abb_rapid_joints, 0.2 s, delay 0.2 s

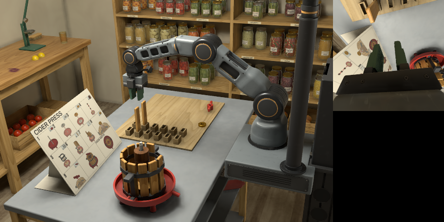R joints 1 47 59 0 73 -90, 647 -13 243, 0 0 -100, -100 3 0, 26. Torso joints 591. Base. Camera -177 1420 971, 39 -81 -44, -91 -41 -5
MoveAbsJ [1.3,47.0,59.5,0.2,73.4,-89.9], vmax, fine, tool0;
g_MoveTo 26.2;
Set_torso [591.4];
Set_base [0.0,0.0,0.0];

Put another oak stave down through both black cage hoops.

MoveAbsJ [5.7,58.6,47.3,0.4,73.7,-96.3], vmax, fine, tool0;
